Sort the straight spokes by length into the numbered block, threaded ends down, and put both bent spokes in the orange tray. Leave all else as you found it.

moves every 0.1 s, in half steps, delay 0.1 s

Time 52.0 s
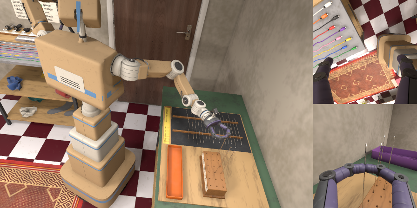C543 R603701411546500411411499454000t500494629i500506630e539673510 L351695633500600500588500453126t500575646i500426647e319611586

R498528496
R498540498e486540501
R498550498e480554499
R498550498e478554499
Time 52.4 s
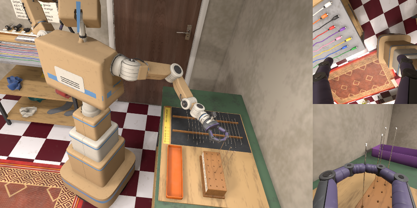C543 R603708411546500411411499454000t500494629i500506630e537680508 L351695633500600500588500453126t500575646i500426647e319611586

R498542498e482540497
R498524498
R498508498
hold
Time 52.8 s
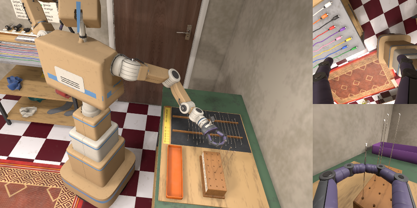C543 R603714411546500411411499454000t500494629i500506630e536686507 L351695633500600500588500453126t500575646i500426647e319611586

hold
Ri500497498
Rt500501500i500499500
Rt500499500i500501500
Rt500496500i500503500
Rt500494500i500506500
Rt500494500i500506500
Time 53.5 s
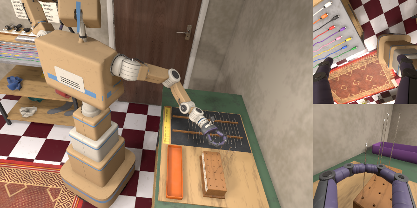C543 R603714411546500411411499454001t500491629i500508630e536686507 L351695633500600500588500453126t500575646i500426647e319611586

Rt500496501
hold
R496498502i500501501
R489490517
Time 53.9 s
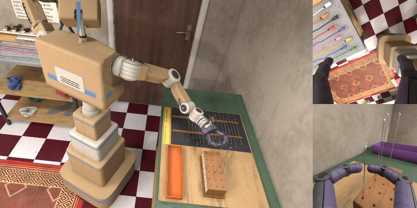C543 R603714411546500411411499454008t500487630i500512630e535686507 L351695633500600500588500453126t500575646i500426647e319611586

R480484533502500502500
R475494548516498505500
R472508558533494510500
R470520566545494513500
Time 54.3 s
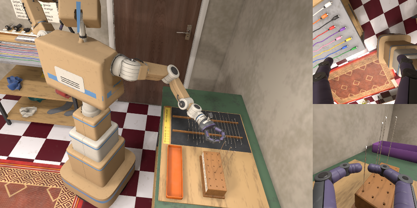C543 R598714421548512413413501452009t500487630i500513631e533676517 L351695633500600500588500453126t500575646i500426647e319611586

R469526572551496513500
R469530576553498513500
R469530576555500510500e491386517 Le523500517
R469532574555504510500e494394502
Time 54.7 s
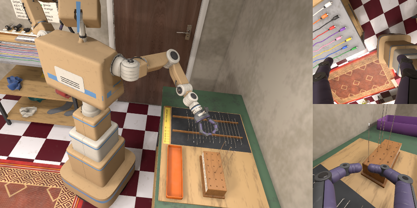C543 R593720435548542423413510451009t500487630i500513631e532654523 L351695633500600500588500453126t500575646i500426647e319611586

R469534572555506508500e497404488
R469538574555508508500
R469538572555510508500
R469540574555512510500
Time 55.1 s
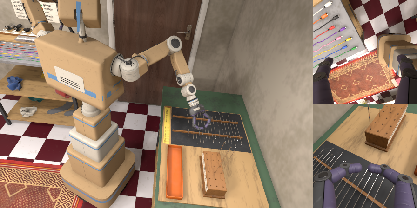C543 R586729454542573446410524463009t500487630i500513631e532635519 L350695633500600500588500453126t500575646i500426647e319611586

R471540572553512511500
R471542574553512511500
R471544574553514511500
R471544572553514513500e525484446
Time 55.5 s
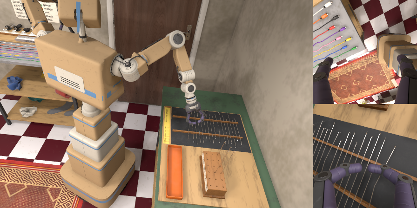C543 R580736468533589469406528479009t500487630i500513631e535626509 L350695633500600500588500453126t500575646i500426647e319611586

R471544572551512513500e528494444
R478534556541510509500
R485524539528506506500
R491512519516504503500
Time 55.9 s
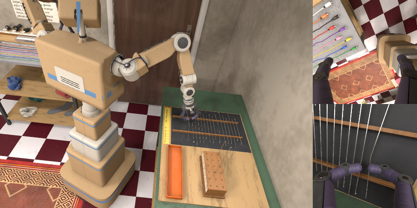C543 R575745484525597498403525496009t500487630i500513631e540626499 L351695633500600500588500453126t500575646i500426647e319611586

hold
hold
hold
hold
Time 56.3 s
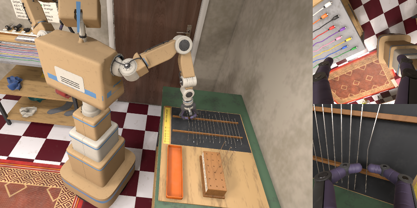C543 R574746485524597501403524498009t500487630i500513631e541626497 L351695633500600500588500453126t500575646i500426647e319611586

R500516494500498500500
R499532492e507540522
R499534492498498500500e506544528
R500524494e502536528
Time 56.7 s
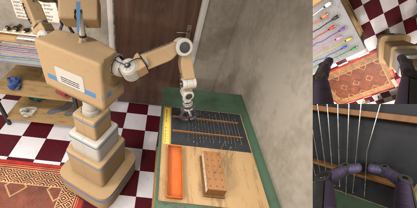C543 R575751484524597500403524497009t500487630i500513631e543631499 L351695633500600500588500453126t500575646i500426647e319611586

R498510498e498520524
hold
hold
Rt500506500i500495500
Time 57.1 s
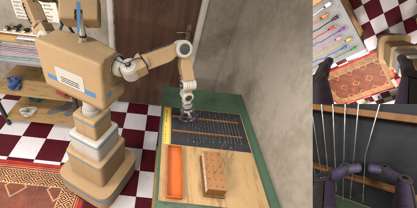C543 R574752484524597500403524496009t500487630i500513631e543633500 L351695633500600500588500453126t500575646i500426647e319611586

hold
Ri500495500
Rt500504500i500494500
R498500496t500500499i500497498
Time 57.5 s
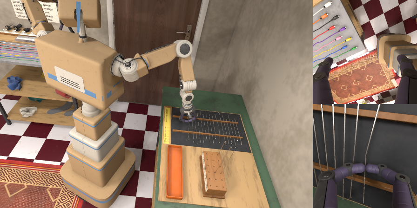C543 R575752484524597500403524496000t500493630i500508631e543633500 L351695633500600500588500453126t500575646i500426647e319611586

Rt500502497i500494496
Ri500496497
R500498498t500504498i500495497
R498494498e491504523
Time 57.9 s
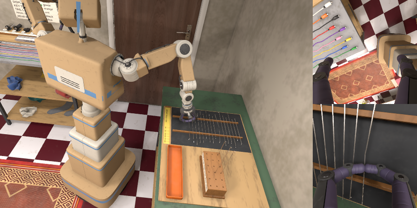C543 R574752484524597500403524496000t500493629i500506630e543633500 L351695633500600500588500453126t500575646i500426647e319611586

R496484496500500504500i500494497e488500527
R492476497501500508500t500504498i500493496e486494527
R492472497501500510500t500504498
R492474497501500510500t500502499i500496498
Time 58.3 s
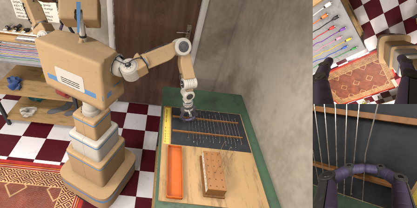C543 R573748484520598500402520496000t500494629i500505630e541631503 L351695633500600500588500453126t500575646i500426647e319611586

R494482496
hold
hold
hold
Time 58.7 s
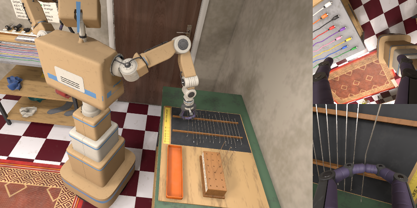C543 R573746484517598500402517497000t500494629i500505630e540629502 L351695633500600500588500453126t500575646i500426647e319611586

hold
R490494473500500502500
R480488445500502504500
R473482418500504506500
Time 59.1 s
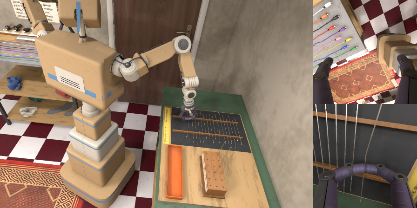C543 R571745479516599500401516497000t500494629i500505630e541628499 L351695633500600500588500453126t500575646i500426647e319611586

R467480398500506506500
R463480386500506506500
R460482382501504508500e514498437
R463486386501504508500e512502437
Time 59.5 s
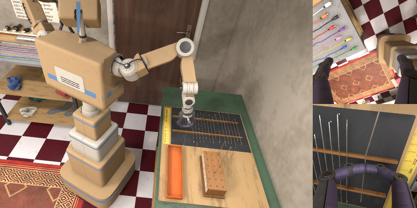C543 R564741458511599500401511501000t500494629i500505630e545627486 L351695633500600500588500453126t500575646i500426647e319611586

R462490382501506508500
R465492386500506506500
R462496384500504506500
R460498384500504506500
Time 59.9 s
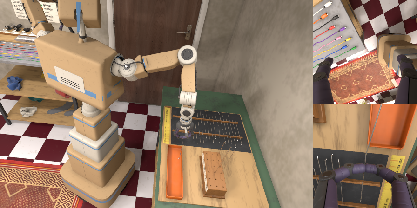C543 R556740434506600500400506504000t500494629i500505630e547631469 L351695633500600500588500453126t500575646i500426647e319611586

R460500384500506506500
R463500386500506506500
R463502388498504506500
R468502410498504504500
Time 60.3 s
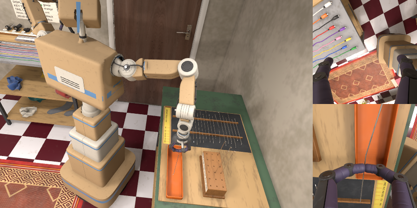C543 R548740411501600500400501508000t500494629i500505630e546640453 L351695633500600500588500453126t500575646i500426647e319611586

R476502435500504502500
R488500465
hold
hold
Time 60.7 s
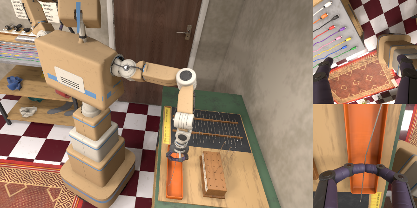C543 R545740403500600501400499509000t500494629i500505630e545645446 L351695633500600500588500453126t500575646i500426647e319611586

hold
R498522496498500498500
R500542496
R500544496
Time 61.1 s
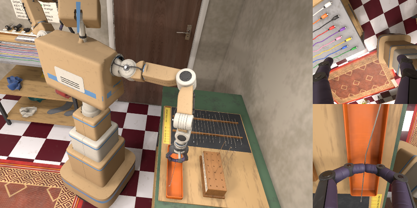C543 R545744403500600500400500509000t500494629i500505630e545646445 L351695633500600500588500453126t500575646i500426647e319611586

R500532496i500497498
Rt500500501i500500499
R498504498t500493500i500507500
Rt500492500i500508500
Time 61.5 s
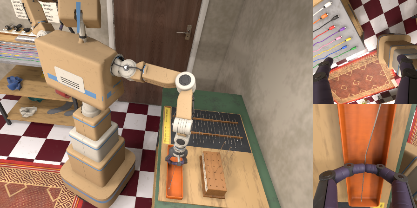C543 R545749403500600500400500509001t500490630i500508630e544648444 L351695633500600500588500453126t500575646i500426647e319611586

Rt500493500i500509501
Rt500498501i500504501
hold
Ri500499500
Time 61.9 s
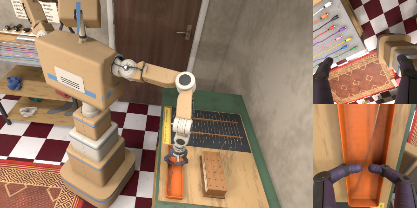C543 R545749403500600500400500509011t500486630i500514631e544648444 L351695633500600500588500453126t500575646i500426647e319611586

R500498496500498500500
hold
hold
R498478496
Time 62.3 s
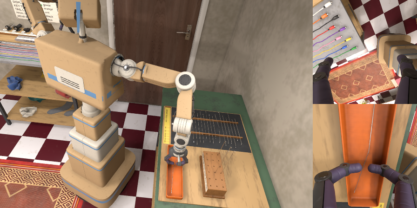C543 R546749402500600500400500508010t500486631i500513631e544648444 L351695633500600500588500453126t500575646i500426647e319611586

R500458500500498500500
R508460524502482502500
R517478551502462504500
R525488569500446506500
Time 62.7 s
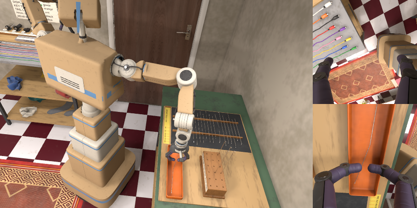C543 R548742408499600500400499495010t500486631i500513631e546643450 L351695633500600500588500453126t500575646i500426647e319611586

R527488576498440506500
R529488578498436506500
R527490578498434506500
R525492577498434506500
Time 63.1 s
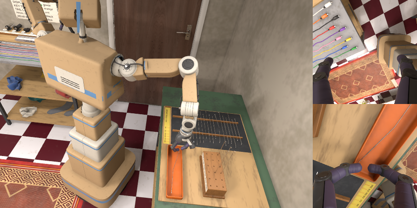C543 R554740426495600496415494447010t500487631i500513631e548636465 L351695633500600500588500453126t500575646i500426647e319611586

R525492577498434506500
R525494577498434504500
R527496576496434504500e488488597
R525496575496434502500
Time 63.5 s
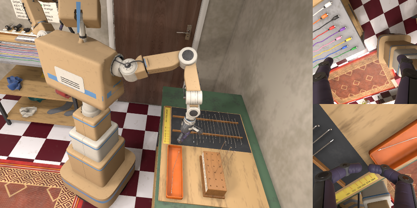C543 R559739440494600492444490418010t500487631i500513631e548634482 L351695633500600500588500453126t500575646i500426647e319611586

R525496575496434502500
R523498575496434502500
R523500575496432500500
R523502571496434500500
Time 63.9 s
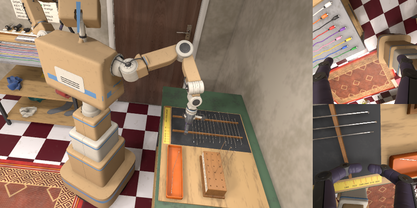C543 R565739455498599487489486402010t500487631i500513631e543635499 L351695633500600500588500453126t500575646i500426647e319611586

R523504573496434500500
R523504575496432500500
R521504571496434498500e462512567
R523506571498432498500
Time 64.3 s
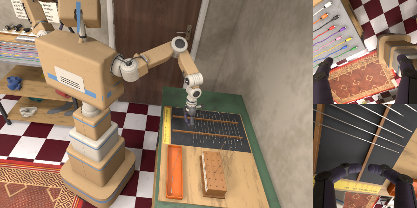C543 R570740473507598484541483411010t500487631i500513631e537637513 L351695633500600500588500453126t500575646i500426647e319611586

R523508571498432496500
R521510571498434496500
R521510571498434496500
R521510569498434496500
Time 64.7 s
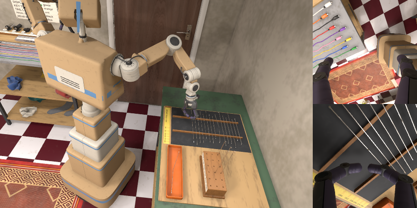C543 R575742486515598487574480436010t500487631i500513631e530641523 L351695633500600500588500453126t500575646i500426647e319611586

R523512571498434496500e474524532
R523514573500434496500e478520526
R523516571500436496500
R518514555502448496500
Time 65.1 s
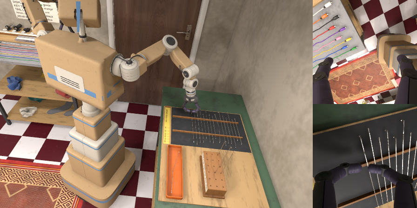C543 R580745502522597494595477477010t500487631i500513631e526645528 L350695633500600500588500453126t500575646i500426647e318611586

R511508539502464496500
R505504518502482498500
hold
hold
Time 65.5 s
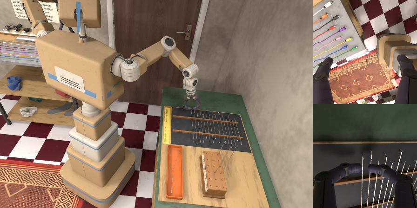C543 R582746508524597498597476493010t500487631i500513631e525647529 L350695633500600500588500453126t500575646i500426647e318611586

R498500496500500500500
R498502498
R500516498
R500532496
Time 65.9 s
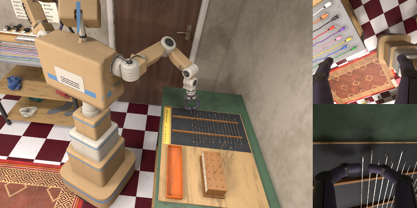C543 R582747508524597498597476493010t500487631i500513631e525648529 L350695633500600500588500453126t500575646i500426647e318611586

R500532496
R498522496
R498512496
R498504496
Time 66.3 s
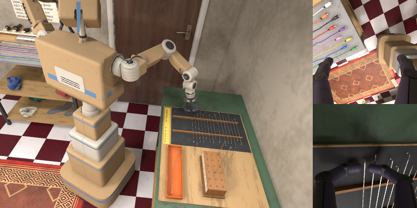C543 R582752508524597498597476493010t500487631i500513631e526652529 L351695633500600500588500453126t500575646i500426647e318611586

hold
Rt500505499i500495500
hold
Rt500505500i500495500
Rt500504500i500495500
